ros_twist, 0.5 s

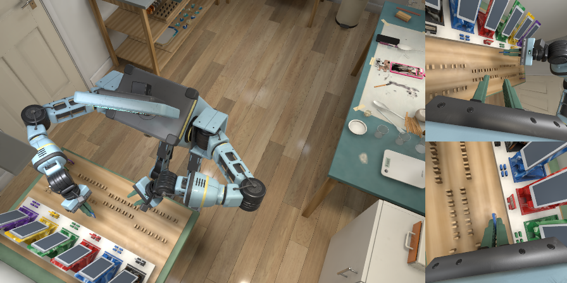R 550 -79 120, 17 42 -89, 98 1 19, 4. L 442 110 247, 33 -64 -69, -29 -77 57, 30. Base. Camera 689 594 1417, -46 -24 -86, -44 90 -1

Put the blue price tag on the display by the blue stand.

right_twist: {linear: {x: 0.071, y: 0.230, z: -0.004}, angular: {x: 0.01, y: -0.14, z: 0.01}}
right_gripper: {position: 0.000}
left_twist: {linear: {x: 0.000, y: 0.000, z: 0.000}, angular: {x: 0.00, y: 0.00, z: 0.00}}
left_gripper: {position: 0.030}
cmd_vel: {linear: {x: 0.000, y: 0.000}, angular: {z: 0.000}}
